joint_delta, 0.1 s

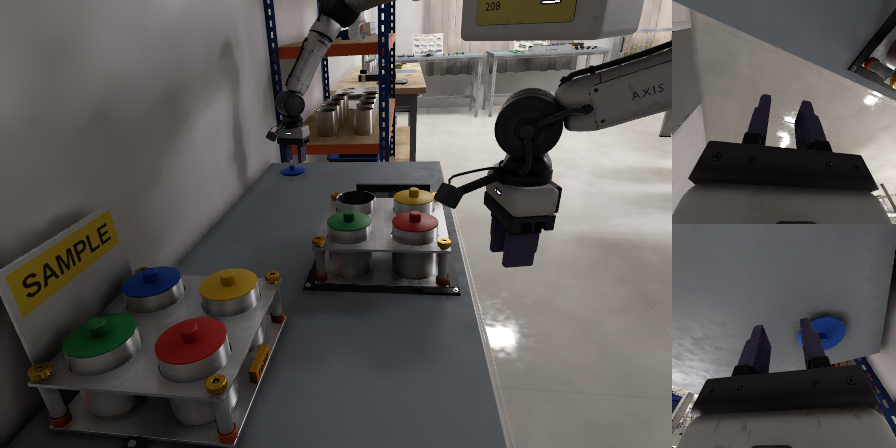R joints 16 86 -72 83 93 -34 -35, 244 -655 80, 0 0 -100, 48 -88 0, 39. L joints 69 50 -100 105 69 -69 26, 460 252 178, 0 0 -100, -56 -83 0, 32. Torso joints 537. Base. Camera 951 528 471, -53 -74 -42, -79 60 -5

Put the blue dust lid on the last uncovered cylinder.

R470483505382653507311500 B500500500
